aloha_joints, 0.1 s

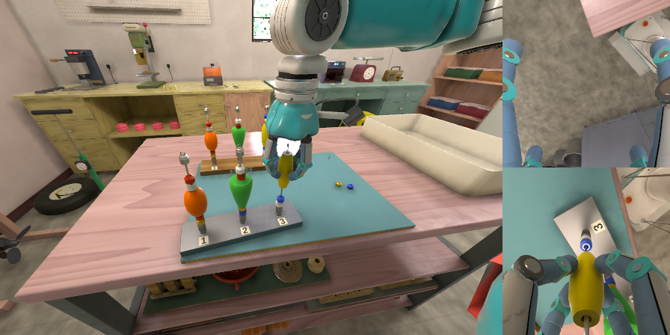R joints 55 62 -64 128 75 -88 -16, 340 -238 157, -1 0 -100, -2 100 0, 24, tips 0 -19 123, 19 0 123, 0 19 123, -18 0 124. L joints 88 60 -59 91 -79 107 -37, 476 258 404, 0 0 -100, 0 -100 0, 126, tips 0 73 123, 73 0 123, 0 -73 123, -73 0 123. Torso joints 588. Base. Head -32 34. Camera 152 -46 341, 70 -43 -57, -52 -85 0
[1.544, 1.047, -1.028, 1.595, -1.372, 1.863, -0.645, 1.00, 0.000, 0.073, 0.123, 0.073, 0.000, 0.123, 0.000, -0.073, 0.123, -0.073, 0.000, 0.123, 0.955, 1.075, -1.113, 2.227, 1.306, -1.535, -0.274, 0.19, 0.000, -0.019, 0.123, 0.019, 0.000, 0.123, 0.000, 0.019, 0.123, -0.018, 0.000, 0.124, 0.588, 0.000, 0.000, 0.000, -0.551, 0.601]

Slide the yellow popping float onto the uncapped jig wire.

[1.544, 1.047, -1.028, 1.595, -1.372, 1.864, -0.644, 1.00, 0.000, 0.073, 0.123, 0.073, 0.000, 0.123, 0.000, -0.073, 0.123, -0.073, 0.000, 0.123, 0.959, 1.076, -1.122, 2.228, 1.304, -1.529, -0.272, 0.07, 0.000, -0.015, 0.122, 0.015, -0.001, 0.122, 0.000, 0.014, 0.122, -0.014, -0.001, 0.122, 0.588, 0.000, 0.000, 0.000, -0.549, 0.601]
